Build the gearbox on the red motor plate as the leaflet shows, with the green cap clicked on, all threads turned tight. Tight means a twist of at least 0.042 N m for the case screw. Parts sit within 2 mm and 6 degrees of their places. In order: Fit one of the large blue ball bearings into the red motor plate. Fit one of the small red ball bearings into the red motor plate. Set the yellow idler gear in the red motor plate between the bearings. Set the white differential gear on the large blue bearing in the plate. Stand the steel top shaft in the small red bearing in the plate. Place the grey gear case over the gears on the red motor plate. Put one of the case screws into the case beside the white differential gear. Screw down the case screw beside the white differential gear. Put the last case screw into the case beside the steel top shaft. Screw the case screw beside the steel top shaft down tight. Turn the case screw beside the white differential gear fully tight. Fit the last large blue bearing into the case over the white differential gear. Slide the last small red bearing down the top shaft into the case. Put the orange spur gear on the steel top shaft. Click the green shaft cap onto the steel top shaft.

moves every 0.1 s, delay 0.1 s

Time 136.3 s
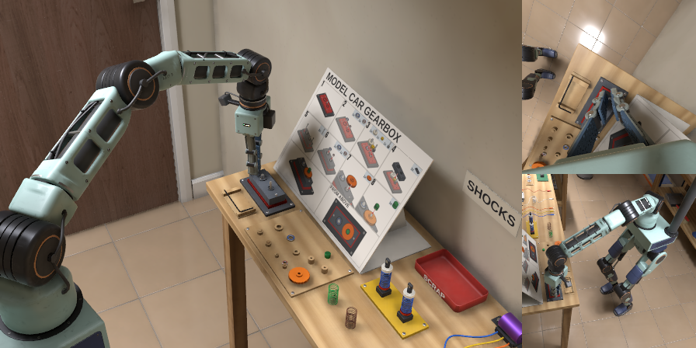C539 R488765589500600499531501595012e431670528

R501502500500501500494
R501502500500501500491
hold
hold
hold
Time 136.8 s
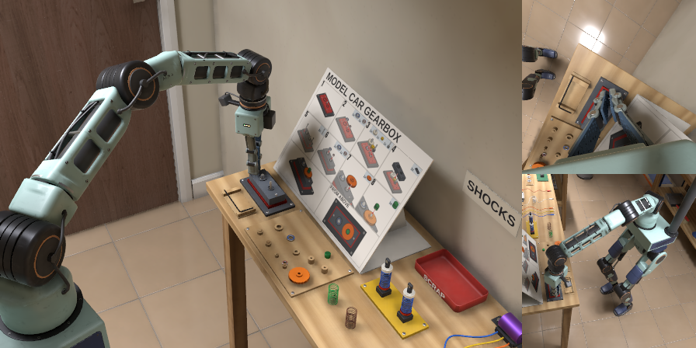C539 R488765589500600499531501595005e431670528

R501502500500502500500
R501502500500508500500
R501502501500515500500
R502502501500519500500
R502502501500520500500
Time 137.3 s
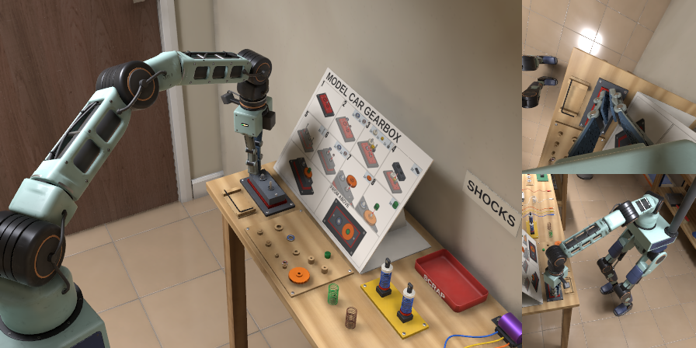C539 R489765589500600499547501588005e431670528

R502502501500520500500
R502502501500519500500
R502502501500519500500
R500500500500500500500
hold
